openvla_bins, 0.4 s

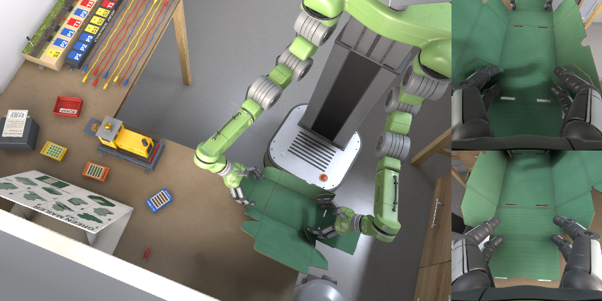R 105 147 1490, 67 52 52, -38 85 -36, 87, tips 19 -52 147, 18 52 146, -18 52 147, -18 -52 146. L 331 241 1448, -70 -1 72, 39 -85 36, 91, tips 18 53 147, 18 -54 146, -18 -53 146, -18 53 147. Base. Camera 2281, 2 -38 -92

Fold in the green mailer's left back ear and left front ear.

128 128 128 128 128 128 177 128 128 128 128 128 128 128 128 128 128 129 129 128 128 128 129 128 128 184 128 128 128 128 128 128 128 128 128 128 128 127 128 128 128
